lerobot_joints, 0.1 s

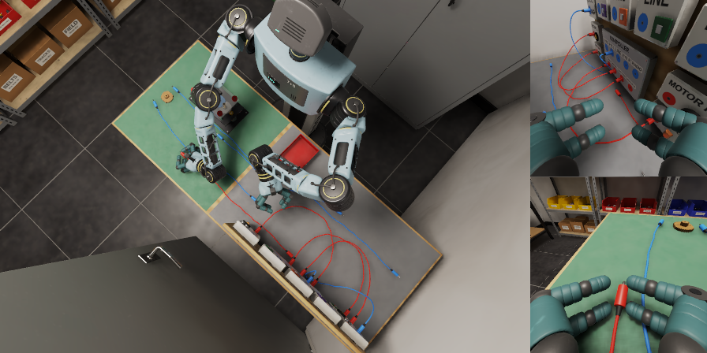R joints 74 -6 -129 45 62 -100 -128, 542 -197 867, 18 -86 -47, -98 -21 0, 16, tips 19 -16 109, 19 16 109, -19 16 109, -19 -16 109. L joints 107 35 -125 124 55 -115 -123, 450 279 1043, 44 77 -47, 87 -50 0, 33, tips 19 24 109, 19 -24 109, -19 -24 109, -19 24 110. Torso joints 751. Base. Camera 513 276 2213, -11 -10 -99, -68 74 0
{"right_j1.pos": 74.1, "right_j2.pos": -6.3, "right_j3.pos": -128.6, "right_j4.pos": 45.1, "right_j5.pos": 61.9, "right_j6.pos": -99.7, "right_j7.pos": -128.3, "right_grip.pos": 15, "right_thumb_x.pos": 18.6, "right_thumb_y.pos": -16.3, "right_thumb_z.pos": 109.2, "right_index_x.pos": 18.6, "right_index_y.pos": 16.2, "right_index_z.pos": 109.0, "right_middle_x.pos": -18.6, "right_middle_y.pos": 16.1, "right_middle_z.pos": 109.2, "right_ring_x.pos": -18.6, "right_ring_y.pos": -16.1, "right_ring_z.pos": 108.9, "left_j1.pos": 107.0, "left_j2.pos": 34.6, "left_j3.pos": -125.1, "left_j4.pos": 124.4, "left_j5.pos": 54.8, "left_j6.pos": -115.0, "left_j7.pos": -122.7, "left_grip.pos": 29, "left_thumb_x.pos": 18.6, "left_thumb_y.pos": 24.3, "left_thumb_z.pos": 109.4, "left_index_x.pos": 18.6, "left_index_y.pos": -24.4, "left_index_z.pos": 109.3, "left_middle_x.pos": -18.6, "left_middle_y.pos": -23.9, "left_middle_z.pos": 109.5, "left_ring_x.pos": -18.6, "left_ring_y.pos": 23.8, "left_ring_z.pos": 109.6, "t1.pos": 751.1, "forward.pos": 0.0, "left.pos": 0.0, "turn_left.pos": 0.0}

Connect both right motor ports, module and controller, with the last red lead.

{"right_j1.pos": 74.1, "right_j2.pos": -6.2, "right_j3.pos": -128.6, "right_j4.pos": 45.2, "right_j5.pos": 61.9, "right_j6.pos": -99.6, "right_j7.pos": -128.2, "right_grip.pos": 13, "right_thumb_x.pos": 18.6, "right_thumb_y.pos": -13.7, "right_thumb_z.pos": 109.3, "right_index_x.pos": 18.6, "right_index_y.pos": 13.9, "right_index_z.pos": 109.2, "right_middle_x.pos": -18.6, "right_middle_y.pos": 13.8, "right_middle_z.pos": 109.3, "right_ring_x.pos": -18.6, "right_ring_y.pos": -13.6, "right_ring_z.pos": 109.0, "left_j1.pos": 107.0, "left_j2.pos": 34.6, "left_j3.pos": -125.1, "left_j4.pos": 124.3, "left_j5.pos": 54.8, "left_j6.pos": -115.0, "left_j7.pos": -122.7, "left_grip.pos": 29, "left_thumb_x.pos": 18.6, "left_thumb_y.pos": 24.3, "left_thumb_z.pos": 109.4, "left_index_x.pos": 18.6, "left_index_y.pos": -24.4, "left_index_z.pos": 109.2, "left_middle_x.pos": -18.6, "left_middle_y.pos": -23.9, "left_middle_z.pos": 109.4, "left_ring_x.pos": -18.6, "left_ring_y.pos": 23.9, "left_ring_z.pos": 109.5, "t1.pos": 751.1, "forward.pos": 0.0, "left.pos": 0.2, "turn_left.pos": 0.0}
